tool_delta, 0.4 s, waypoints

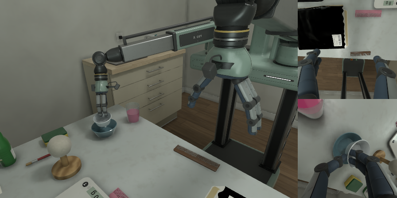R -229 419 728, 2 93 -38, 5 -38 -92, 0, tips 0 -8 145, 12 9 147, -12 9 146. L 148 216 353, 0 100 0, -68 0 73, 126, tips 0 75 145, 12 -74 147, -12 -74 147. Camera 509, -2 44 90, 100 5 0

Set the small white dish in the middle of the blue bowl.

R500491522507500499499t500511495i500488494m500491496 L500500500
